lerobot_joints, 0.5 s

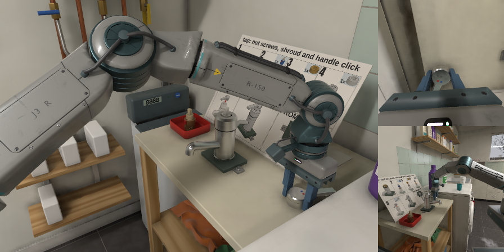R joints 1 61 -52 71 47 70 -34, 623 -296 795, 0 0 -100, 35 94 0, 43. Torso joints 398. Base. Camera 97 -405 1235, 70 54 -47, 61 -80 -1
{"j1.pos": 1.4, "j2.pos": 60.7, "j3.pos": -52.4, "j4.pos": 70.8, "j5.pos": 47.5, "j6.pos": 69.8, "j7.pos": -33.6, "grip.pos": 39, "t1.pos": 397.7, "forward.pos": 0.0, "left.pos": 0.0, "turn_left.pos": 0.0}

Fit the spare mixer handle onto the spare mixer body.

{"j1.pos": -1.8, "j2.pos": 58.1, "j3.pos": -57.7, "j4.pos": 69.4, "j5.pos": 47.7, "j6.pos": 76.0, "j7.pos": -19.0, "grip.pos": 30, "t1.pos": 397.3, "forward.pos": 0.0, "left.pos": 0.0, "turn_left.pos": 0.0}
